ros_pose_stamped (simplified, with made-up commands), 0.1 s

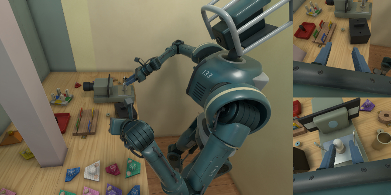R 491 -221 1035, 77 10 -63, 15 -99 2, 33. L 430 202 1115, 45 -71 -54, -89 -35 -28, 50. Base. Camera 310 608 1547, 5 -80 -60, -99 -12 7
right_pose: {position: {x: 0.4911, y: -0.2212, z: 1.0354}, orientation: {x: -0.900, y: -0.070, z: -0.431, w: 0.024}}
right_gripper: {position: 0.0328}
left_pose: {position: {x: 0.4297, y: 0.2022, z: 1.1146}, orientation: {x: 0.686, y: -0.546, z: 0.455, w: 0.155}}
left_gripper: {position: 0.0503}
base: {forward: 0.0000, left: 0.0000, turn_left: 0.000}

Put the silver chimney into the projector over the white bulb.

right_pose: {position: {x: 0.4849, y: -0.2612, z: 1.0392}, orientation: {x: -0.908, y: -0.014, z: -0.420, w: 0.000}}
left_pose: {position: {x: 0.4296, y: 0.2020, z: 1.1146}, orientation: {x: 0.686, y: -0.547, z: 0.455, w: 0.155}}
base: {forward: 0.0001, left: 0.0001, turn_left: 0.000}
